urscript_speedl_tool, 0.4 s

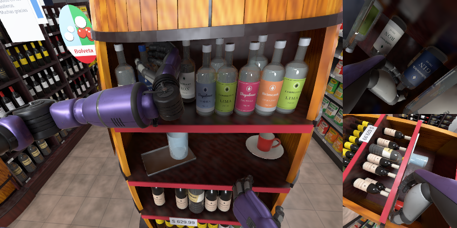R 330 752 434, 66 37 65, -70 -1 72, 106, tips 26 16 218, 37 148 220, 7 147 219, -22 149 213, -48 152 191. L -131 211 780, -69 -24 68, -71 0 -71, 44, tips 27 -48 217, 36 -117 219, 7 -119 219, -22 -119 213, -48 -123 191. Camera 779, -4 54 84, 100 8 0

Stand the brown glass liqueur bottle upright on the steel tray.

speedl(in_tool([0.000, 0.000, 0.000, 0.00, 0.00, 0.00]), a=5) # right
rq_move(95) # right
set_thumb([0.000, 0.000, 0.000]) # right
set_index([0.000, 0.000, 0.000]) # right
set_middle([0.000, 0.000, 0.000]) # right
set_ring([0.000, 0.000, 0.000]) # right
set_little([0.000, 0.000, 0.000]) # right
speedl(in_tool([0.000, -0.001, -0.003, 0.00, 0.00, 0.00]), a=5) # left
rq_move(186) # left
set_thumb([0.000, -0.002, -0.001]) # left
set_index([0.000, 0.002, -0.001]) # left
set_middle([0.000, 0.005, -0.003]) # left
set_ring([0.000, 0.000, 0.000]) # left
set_little([0.000, 0.000, 0.000]) # left
